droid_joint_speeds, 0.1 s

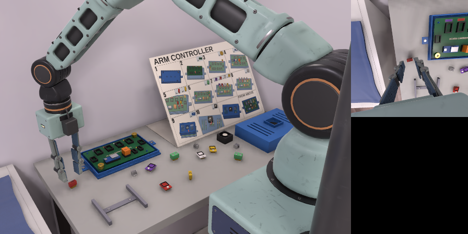R joints -12 59 17 78 -21 46 25, 577 228 59, 1 0 -100, 20 -98 1, 34. Torso joints 408. Base. Camera -210 448 598, 72 -52 -45, -59 -81 -1

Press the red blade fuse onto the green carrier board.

[0.01, 0.00, 0.03, 0.00, -0.04, 0.01, 0.03, 0.75, -0.005, 0.000, 0.000, 0.00]
